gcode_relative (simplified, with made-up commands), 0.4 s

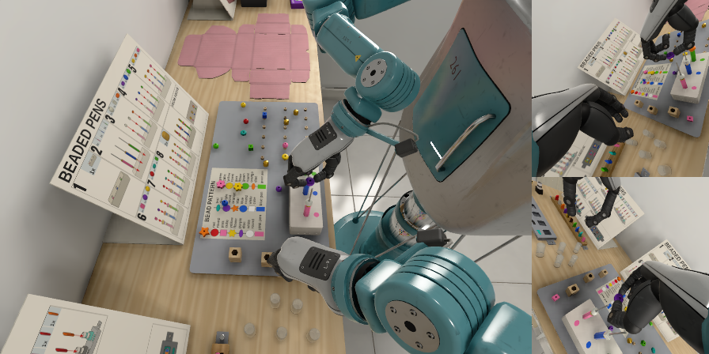R 372 96 183, 1 0 -100, 94 34 1, 6, tips 18 31 106, 18 59 108, 7 44 70. L 392 280 212, 0 0 -100, -86 50 0, 20, tips 15 -29 125, 24 -64 125, 7 -65 126. Base. Camera 438 398 660, 2 -55 -84, -100 -3 -1

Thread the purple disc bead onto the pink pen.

T1 G91 G1 X-6.7 Y-0.6 Z0.6 A0.0 B0.0 C0.0 S5.0
